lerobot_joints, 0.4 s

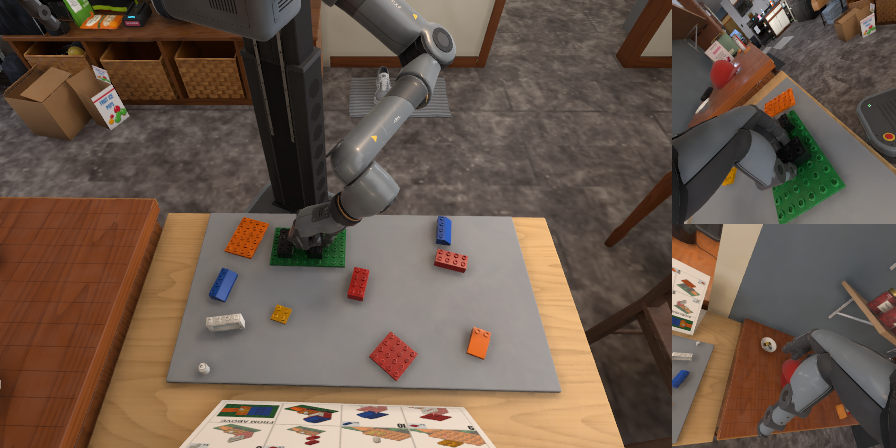R joints 97 40 -50 89 -112 102 -117, 526 43 476, 0 0 -100, 100 0 0, 96, tips 17 -13 122, 29 106 123, 6 107 125, -18 107 121. L joints -21 53 9 113 88 -71 -66, 384 380 40, 2 -3 -100, -39 92 -3, 25, tips 16 -26 123, 25 -68 125, 6 -68 124, -14 -43 56. Torso joints 753. Base. Camera 768 633 743, -51 -27 -81, -45 89 -2
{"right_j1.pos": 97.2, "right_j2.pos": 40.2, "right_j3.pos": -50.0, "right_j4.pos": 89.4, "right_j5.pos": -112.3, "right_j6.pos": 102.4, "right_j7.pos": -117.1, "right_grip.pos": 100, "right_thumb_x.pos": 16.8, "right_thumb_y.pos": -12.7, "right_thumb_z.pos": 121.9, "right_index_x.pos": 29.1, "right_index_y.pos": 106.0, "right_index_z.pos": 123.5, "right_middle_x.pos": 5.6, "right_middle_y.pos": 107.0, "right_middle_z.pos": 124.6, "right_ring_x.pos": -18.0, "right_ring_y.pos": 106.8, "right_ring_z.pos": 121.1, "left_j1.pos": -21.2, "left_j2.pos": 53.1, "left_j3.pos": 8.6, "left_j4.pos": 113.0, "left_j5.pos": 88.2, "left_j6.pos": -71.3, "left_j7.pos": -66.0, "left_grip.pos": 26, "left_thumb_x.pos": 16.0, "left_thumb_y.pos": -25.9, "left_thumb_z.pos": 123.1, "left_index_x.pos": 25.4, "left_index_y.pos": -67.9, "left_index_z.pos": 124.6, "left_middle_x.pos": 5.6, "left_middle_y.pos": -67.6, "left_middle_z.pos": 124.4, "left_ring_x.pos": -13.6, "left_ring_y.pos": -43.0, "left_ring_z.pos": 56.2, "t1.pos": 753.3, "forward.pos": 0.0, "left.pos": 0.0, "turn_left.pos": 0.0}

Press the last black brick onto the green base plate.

{"right_j1.pos": 97.2, "right_j2.pos": 40.1, "right_j3.pos": -50.0, "right_j4.pos": 89.3, "right_j5.pos": -112.4, "right_j6.pos": 102.4, "right_j7.pos": -117.1, "right_grip.pos": 100, "right_thumb_x.pos": 16.8, "right_thumb_y.pos": -12.7, "right_thumb_z.pos": 121.9, "right_index_x.pos": 29.1, "right_index_y.pos": 105.9, "right_index_z.pos": 123.5, "right_middle_x.pos": 5.6, "right_middle_y.pos": 107.0, "right_middle_z.pos": 124.6, "right_ring_x.pos": -18.0, "right_ring_y.pos": 106.8, "right_ring_z.pos": 121.1, "left_j1.pos": -21.1, "left_j2.pos": 53.1, "left_j3.pos": 8.5, "left_j4.pos": 112.7, "left_j5.pos": 88.2, "left_j6.pos": -71.3, "left_j7.pos": -66.1, "left_grip.pos": 27, "left_thumb_x.pos": 16.0, "left_thumb_y.pos": -24.7, "left_thumb_z.pos": 123.2, "left_index_x.pos": 25.4, "left_index_y.pos": -68.9, "left_index_z.pos": 124.5, "left_middle_x.pos": 5.6, "left_middle_y.pos": -68.5, "left_middle_z.pos": 124.4, "left_ring_x.pos": -13.5, "left_ring_y.pos": -43.0, "left_ring_z.pos": 56.1, "t1.pos": 753.3, "forward.pos": 0.0, "left.pos": 0.0, "turn_left.pos": 0.0}
